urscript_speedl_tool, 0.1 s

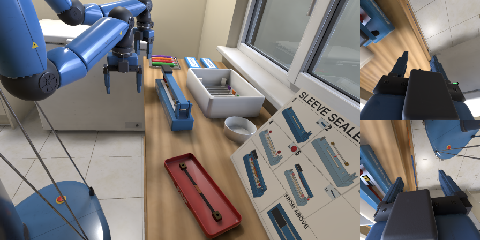R -162 343 694, 0 100 0, -97 1 -25, 94. L -149 332 1083, 0 100 0, -89 0 46, 60. Base. Camera 1255, 6 54 84, 99 -11 0

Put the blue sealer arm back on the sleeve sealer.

halt
